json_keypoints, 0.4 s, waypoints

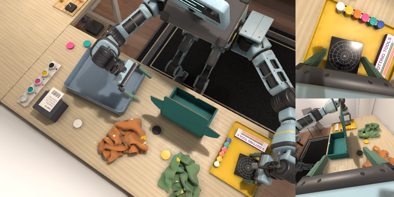R 587 -38 230, -5 84 -54, 100 7 2, 110. L 598 534 24, 6 -34 -94, -99 -15 0, 110. Base. Camera 889 240 1124, -28 -24 -93, -54 84 -5
{"right": {"points": [592.6, -139.3, 294.9, 521.7, -43.0, 229.2, 651.3, -33.8, 231.4]}, "left": {"points": [590.9, 575.3, 136.6, 533.5, 524.3, 23.8, 661.9, 544.2, 24.3]}, "base": [0.0, 0.0, 0.000]}

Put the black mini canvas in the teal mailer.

{"right": {"points": [592.5, -139.3, 295.0, 521.6, -43.0, 229.3, 651.3, -33.8, 231.5]}, "left": {"points": [590.8, 573.7, 131.3, 540.5, 523.6, 18.5, 655.1, 541.4, 19.1]}, "base": [-0.2, -0.2, 0.000]}
